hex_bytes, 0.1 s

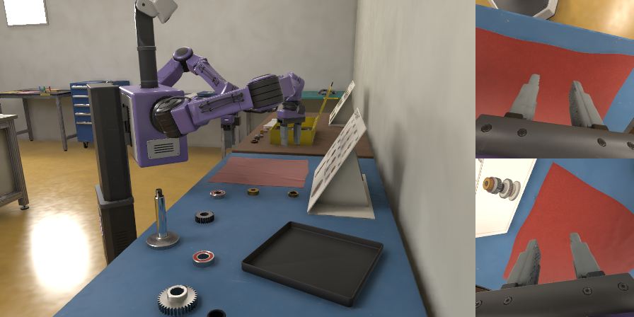R 192 320 1371, -1 100 0, -90 -1 -43, 44. L -40 357 1521, 0 100 0, 24 0 97, 44. Base. Camera 466, -1 27 96, 100 2 0

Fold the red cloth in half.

7C477983E7FD80468687A800800800800800800879800800800
